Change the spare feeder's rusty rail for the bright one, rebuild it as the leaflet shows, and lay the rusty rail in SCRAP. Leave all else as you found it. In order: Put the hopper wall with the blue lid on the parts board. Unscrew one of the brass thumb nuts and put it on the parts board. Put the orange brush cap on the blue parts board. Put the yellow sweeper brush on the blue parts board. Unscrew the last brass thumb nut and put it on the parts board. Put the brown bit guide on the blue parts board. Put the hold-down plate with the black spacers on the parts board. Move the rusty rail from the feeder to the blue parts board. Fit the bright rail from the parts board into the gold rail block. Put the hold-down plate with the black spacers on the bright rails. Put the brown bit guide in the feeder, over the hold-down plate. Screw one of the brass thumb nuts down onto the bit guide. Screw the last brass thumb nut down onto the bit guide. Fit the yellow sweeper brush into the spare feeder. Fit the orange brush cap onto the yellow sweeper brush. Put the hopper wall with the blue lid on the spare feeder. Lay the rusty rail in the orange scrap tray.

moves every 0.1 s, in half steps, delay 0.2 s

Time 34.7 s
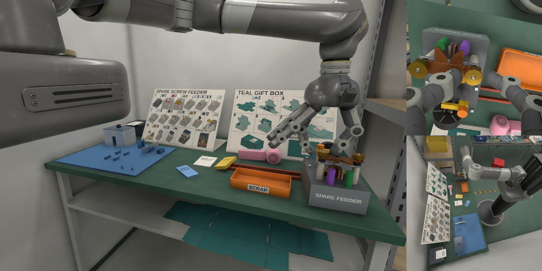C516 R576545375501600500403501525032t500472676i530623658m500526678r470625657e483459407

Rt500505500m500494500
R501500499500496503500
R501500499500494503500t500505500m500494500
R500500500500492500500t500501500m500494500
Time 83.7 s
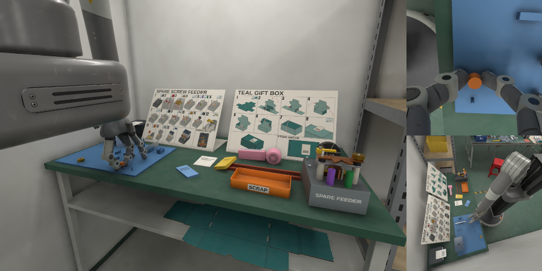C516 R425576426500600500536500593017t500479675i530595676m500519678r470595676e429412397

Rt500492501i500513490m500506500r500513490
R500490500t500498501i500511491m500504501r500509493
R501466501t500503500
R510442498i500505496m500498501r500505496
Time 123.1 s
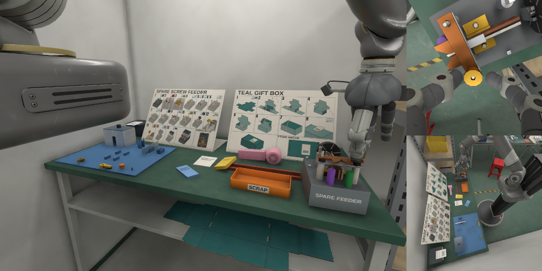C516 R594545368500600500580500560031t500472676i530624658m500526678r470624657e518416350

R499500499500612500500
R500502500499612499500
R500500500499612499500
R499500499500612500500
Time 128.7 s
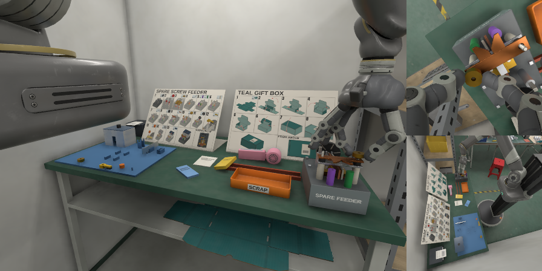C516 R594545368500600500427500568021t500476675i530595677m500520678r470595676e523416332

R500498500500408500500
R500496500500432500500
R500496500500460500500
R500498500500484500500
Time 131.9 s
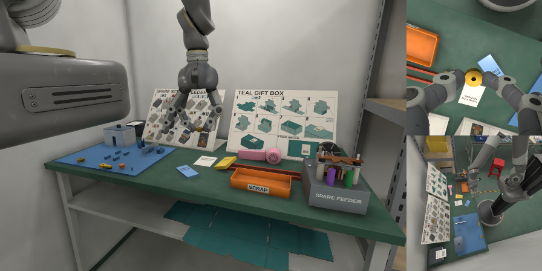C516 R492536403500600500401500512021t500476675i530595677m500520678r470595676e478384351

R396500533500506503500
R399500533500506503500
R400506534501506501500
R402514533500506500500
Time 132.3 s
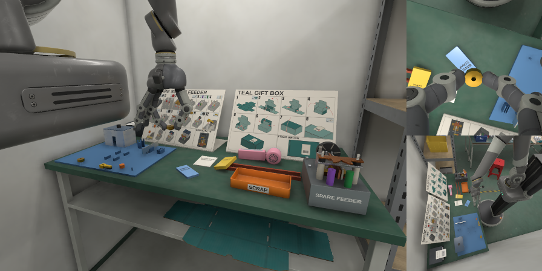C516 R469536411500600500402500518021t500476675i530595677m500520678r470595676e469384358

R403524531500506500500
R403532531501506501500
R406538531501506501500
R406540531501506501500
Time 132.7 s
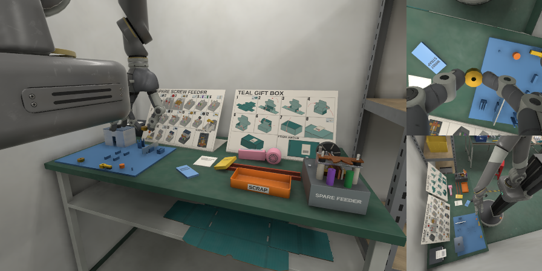C516 R447540418501600499403501522021t500476675i530595677m500520678r470595676e460388370

R407542530501506501500
R409542528501508501500
R407542530501508501500
R406542531500506500500
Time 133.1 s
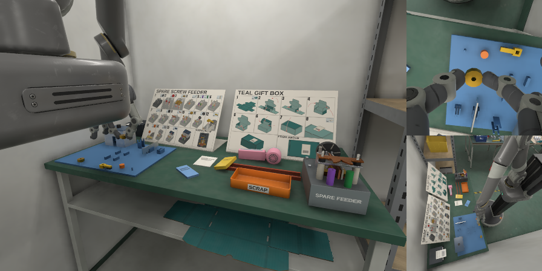C516 R428548425500600500404500527021t500476675i530595677m500520678r470595676e452394380

R406542531500506500500
R410542530501506501500
R416546527501504501500
R427550524501504501500
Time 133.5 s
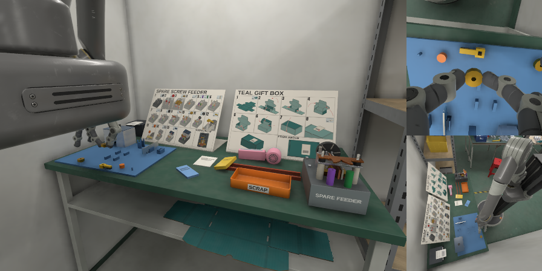C516 R405559433500600499406501533021t500476675i530595677m500520678r470595676e434407394

R456554513
R485552504
R500538500
R503522500503500500500
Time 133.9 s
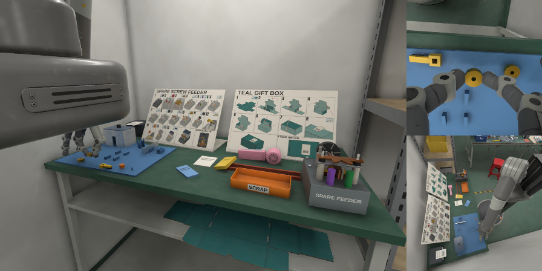C516 R392571437500600499407501536021t500476675i530595677m500520678r470595676e425418400

R500510500
R500502500
hold
hold
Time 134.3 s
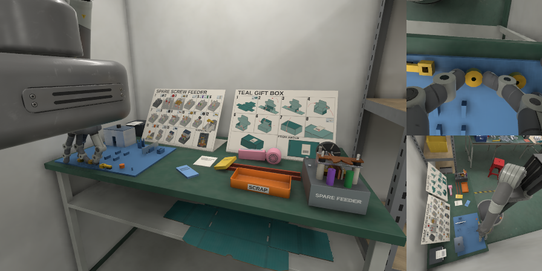C516 R392576437500600500407500536021t500476675i530595677m500520678r470595676e424420401

hold
Rt500509497m500488495
Rt500503499m500496499
Rt500499500m500501500
Rt500498500m500502500
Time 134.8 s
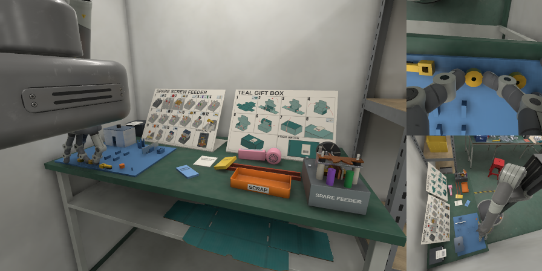C516 R392576437500600500407500536021t500476675i530595677m500520678r470595676e424420401

Rt500496500m500503500
hold
hold
Rt500499500
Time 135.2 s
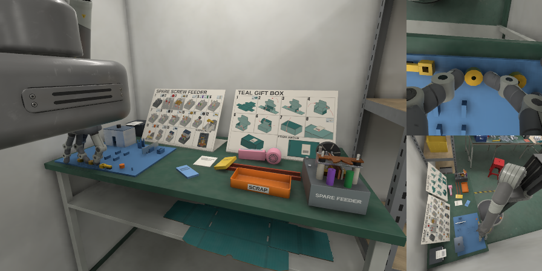C516 R392575437500600500407500536027t500473676i530595677m500524678r470595676e424420401

R500498500t500501500
R500488500t500501500
R500476500i500512493m500502500r500512494
R501470499t500499500i500519490r500517491
R500474497i500520488r500519488
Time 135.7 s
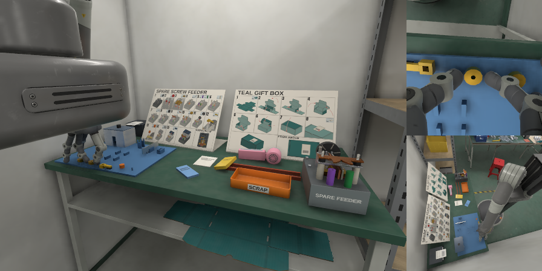C516 R392574437500600500407500536028t500473676i530595677m500524678r470595676e424419401

R500484500i500517488r500516489
Ri500511491r500514490
Ri500512490
Ri500509492r500505496
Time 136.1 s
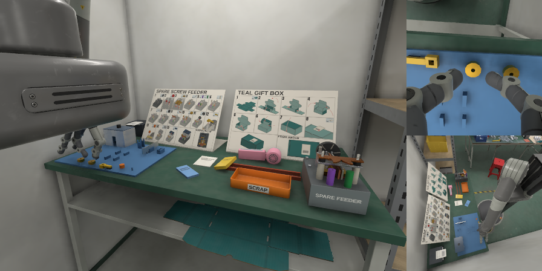C516 R392569437500600500407500536031t500472676i530614666m500526678r470614665e426415398

R500496500t500496500i500504496m500504500r500502498
R504476499t500487500m500513500
R513454496t500479500m500521500r500501499
R541448487t500474500m500526500
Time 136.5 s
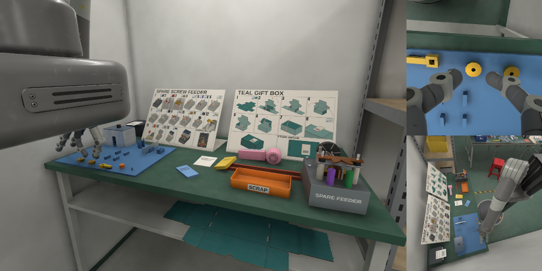C516 R392568437500600500407500536034t500470676i530624658m500528678r470624658e427414397

R569454475t500471500m500527500
R587462470t500477500m500521500
R594466469
R596466467
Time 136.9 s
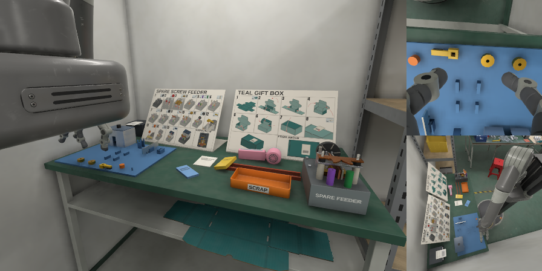C516 R403557433500600501407500535091t500443676i530624657m500557679r470625657e436403390

R597466469
R597466469
R597466469
R596466467
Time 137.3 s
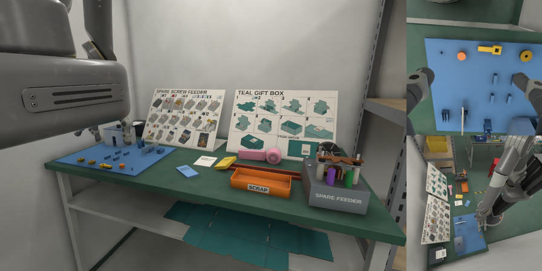C516 R422551427500600501406500535109t500433676i530624657m500565678r470625657e447396383

R596468467
R598474467
R600482466
R601490467
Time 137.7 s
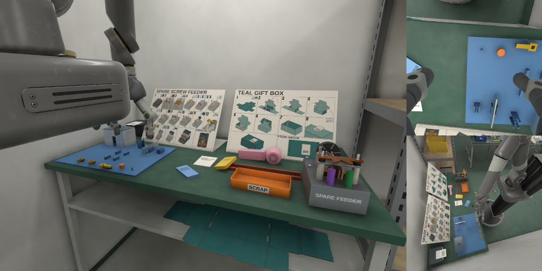C516 R443543419500600501406500535110t500432676i530624657m500565678r470625657e459389371

R601496467
R601498467
R601498467
R603498466
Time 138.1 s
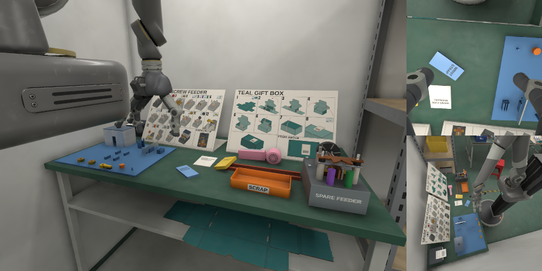C516 R465541411500600500406500535110t500432676i530624657m500565678r470625657e469386362

R603498466500498500500
R601498467
R603498466
R601498467
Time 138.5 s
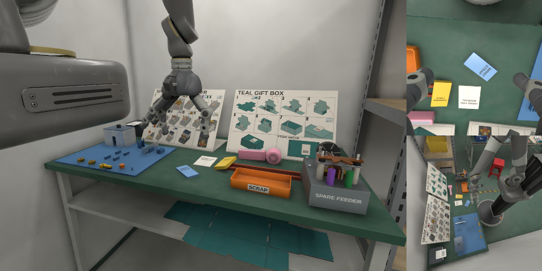C516 R491540403499600500406499534110t500432676i530624657m500565678r470625657e482386352

R600498466
R603498466
R603498466
R601498467
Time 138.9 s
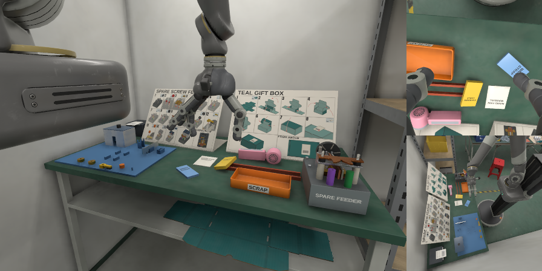C516 R514540395499600500406499534110t500432676i530624657m500565678r470625657e491389344

R601498467
R603496466
R600498466
R600498466
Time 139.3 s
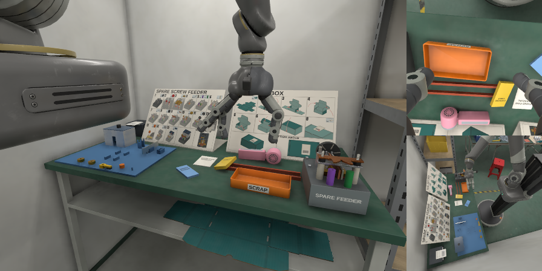C516 R536539387499600500406499534110t500432676i530624657m500565678r470625657e500393338

R601498467
R603498466
R603500466
R598504467
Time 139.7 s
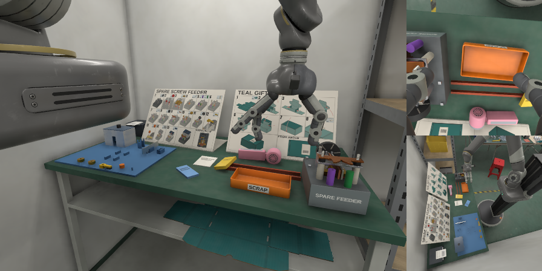C516 R556539380499600500406499534110t500432676i530624657m500565678r470625657e507398333

R590508470500500500500
R569508478
R546506484
R521502493
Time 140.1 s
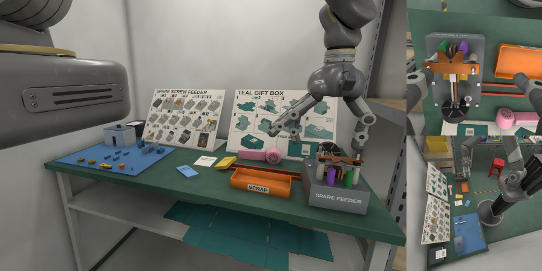C516 R580540372498600500406498534110t500432676i530624657m500565678r470625657e518409329

hold
hold
R499500501
R500504500
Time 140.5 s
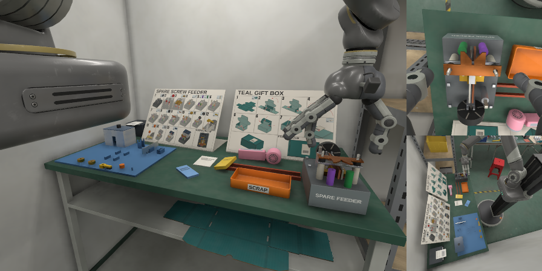C516 R584540370498600500406498534110t500432676i530624657m500565678r470625657e519410328

R500520500
R500538500500498500500
R500542500
R500534500
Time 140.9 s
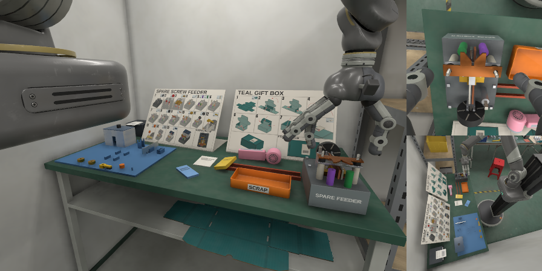C516 R584542370499600500406499534110t500432676i530624657m500565678r470625657e520411329

R499518499
hold
hold
hold
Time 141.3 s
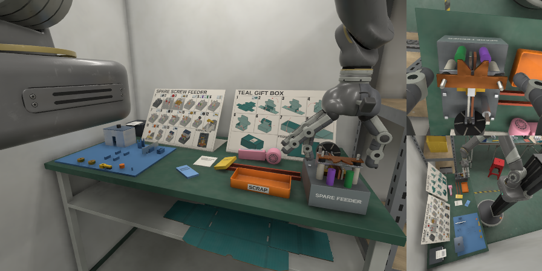C516 R584549370499600500406499534110t500432676i530624657m500565678r470625657e523415330

hold
Rt500507500m500496500
hold
Rt500506500
Rt500502500m500496500
Rm500496500
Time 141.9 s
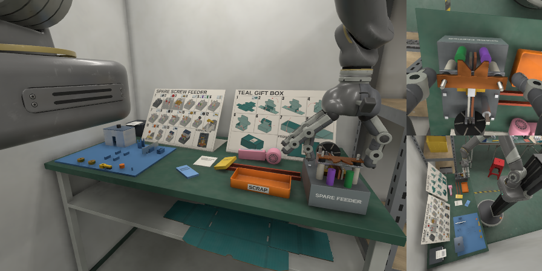C516 R584549370499600500406499534102t500437676i530624657m500562678r470625657e523415330

R500500500t500501500m500496500
Rt500503500m500496500
Rt500504500m500496500
Rm500496500
